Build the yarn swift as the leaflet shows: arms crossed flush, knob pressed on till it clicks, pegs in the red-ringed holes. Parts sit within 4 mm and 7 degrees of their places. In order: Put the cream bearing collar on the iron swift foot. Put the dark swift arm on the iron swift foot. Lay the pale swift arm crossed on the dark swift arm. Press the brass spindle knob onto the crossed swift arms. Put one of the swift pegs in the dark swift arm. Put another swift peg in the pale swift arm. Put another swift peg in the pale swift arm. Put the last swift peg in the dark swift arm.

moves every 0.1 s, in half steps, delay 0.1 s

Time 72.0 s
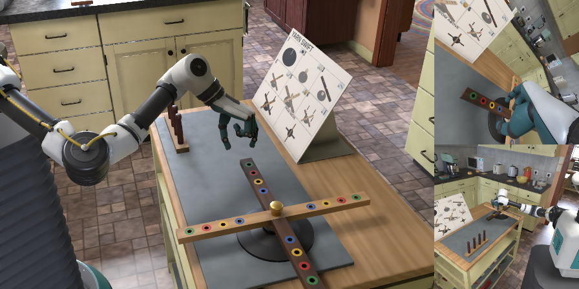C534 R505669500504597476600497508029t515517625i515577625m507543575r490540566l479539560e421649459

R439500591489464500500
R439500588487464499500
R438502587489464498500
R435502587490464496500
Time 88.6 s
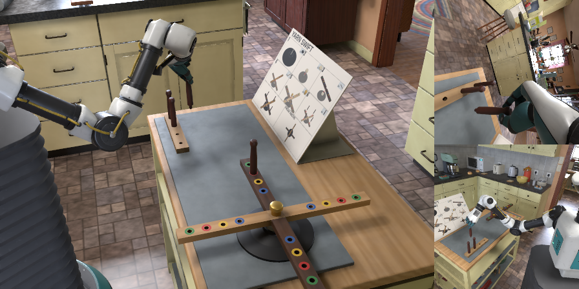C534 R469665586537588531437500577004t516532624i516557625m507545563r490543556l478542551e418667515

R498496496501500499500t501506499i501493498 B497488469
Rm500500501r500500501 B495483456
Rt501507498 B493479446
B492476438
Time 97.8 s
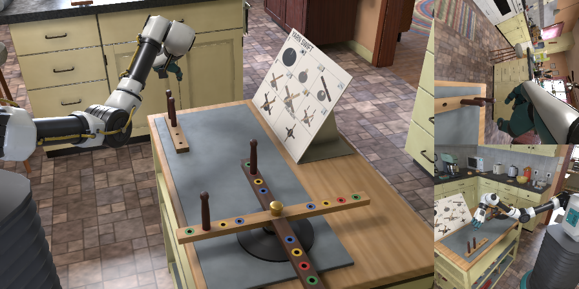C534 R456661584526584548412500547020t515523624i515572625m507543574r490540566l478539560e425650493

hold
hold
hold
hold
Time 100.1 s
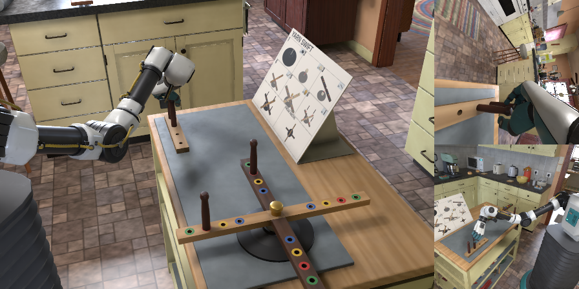C534 R455685585525584549411500546013t515527624i515568625m507543574r490540566l478539560e422659489

Ri500497500
Rt500503500i500497500
Rt500503500i500497500
Rt500503500i500497500
Rt500503500i500496500
Rt500503500
Rt500503500i500496500
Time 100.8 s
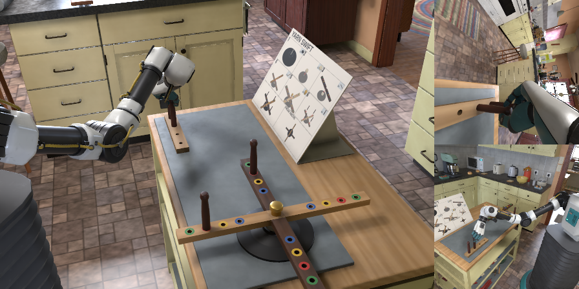C534 R455685585525584549411500546005t515533624i516562625m507543574r490540566l478539560e422659489

Rt499498500i500496500
Rt500502499i500497499
Rt500509497i501492497m500500498r500500498l500500498
Rt502517495i502488495m500500497r500500497l501500497
R499488499t502517495i503487495
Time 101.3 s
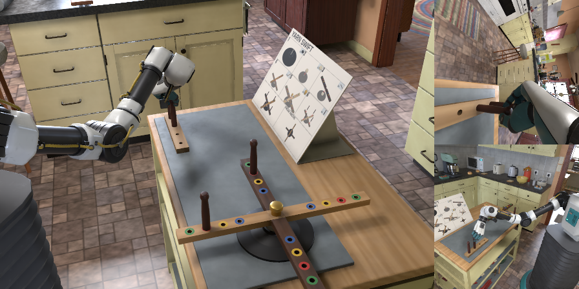C534 R455685585525584549411500546003t515533624i516559625m507544573r491540565l478539559e422659489

R499472499m500500497r500500497l501501497
R500456497i502486495m500500497r500500497
R503446491500504500500t501514495m500500497l500500498
R516436480500510500500m500500497r499500497l500500498
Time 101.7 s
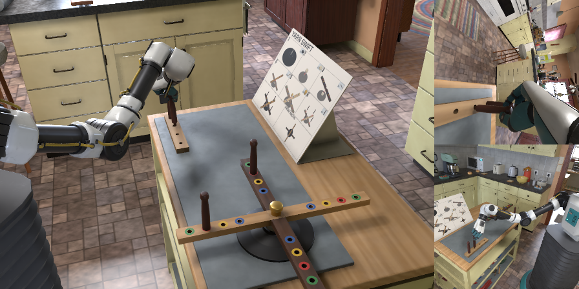C534 R455680585525584549411500546002t516535624i516560625m507544570r491540561l479540555e422658490

R535430462500520500500
R556436443500530500500m500500497r500501497l500501498
R570452428500534500500
R578468422500536500500m500500497r500501498l500501498
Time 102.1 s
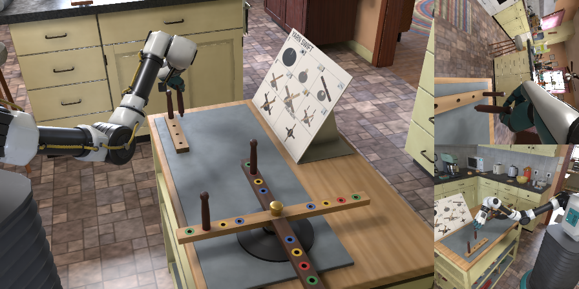C534 R464667576532584544419500559002t515535624i516560625m507544566r490541558l479541553e427658486

R582480418500536500500
R582490418500536500500
R583496416500536500500m500501498r500501499l500501499
R583498416500536500500
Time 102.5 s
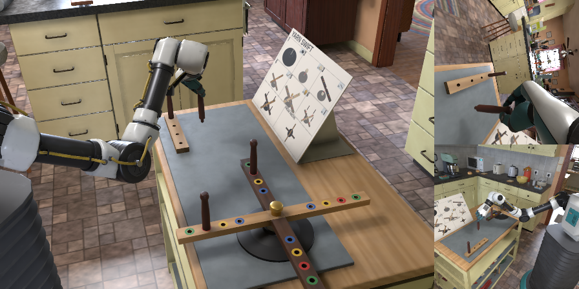C534 R481665560542584535437500577002t515535624i516560625m507544564r490541557l478541551e437662473

R583498416499536499500
R582498418499536499500t502514495r499501499
R583498416500536500500
R582498418500536500500
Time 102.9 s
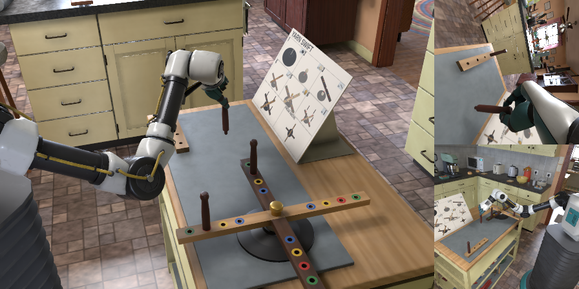C534 R499665542549584523458500591002t515535624i516560625m507545563r490542556l478542551e447663457

R582496418500536500500
R583496416500536500500
R582494415500536500500
R581494417499536499500
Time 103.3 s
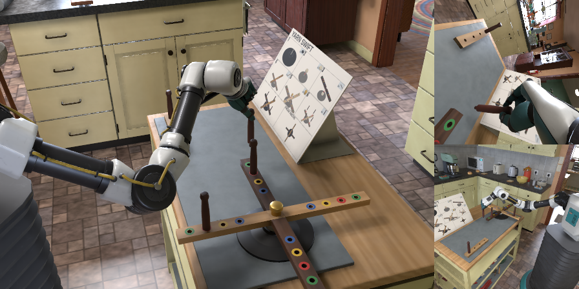C534 R516665525553584510482500598002t515535624i516560625m507545563r490543556l478542551e455658440

R583494416500538497500
R583496416500538497500
R583496416500536500500
R583496416500536500500
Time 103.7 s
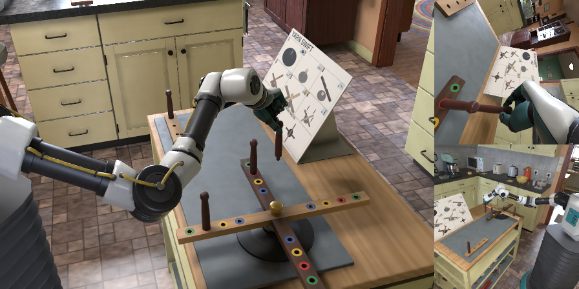C534 R533665508554584496508500600002t515535624i516560625m507545563r490543556l478542551e460651428

R582496415500536500500
R582498412499536499500
R582498412500536497500
R576498415500534497500
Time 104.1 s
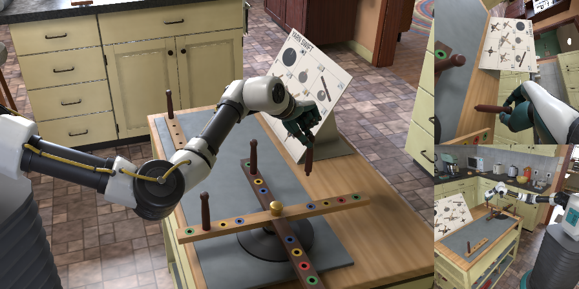C534 R551665490551584482533500595002t515535624i516560625m507545563r490543556l478542551e462645424

R568496421499532499500
R556496432500528500500
R538498451500520500500
R520496470499512499500
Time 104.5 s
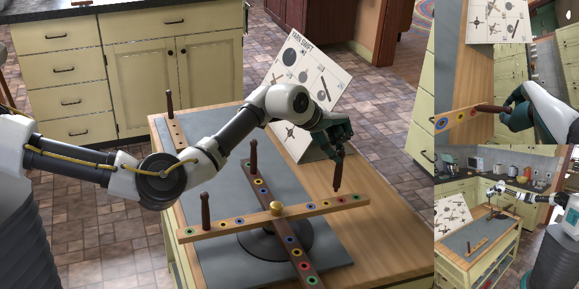C534 R564665475546584473552500586002t515535624i516560625m507545563r490543556l478542551e463642427

R507496487
R498496496
hold
hold
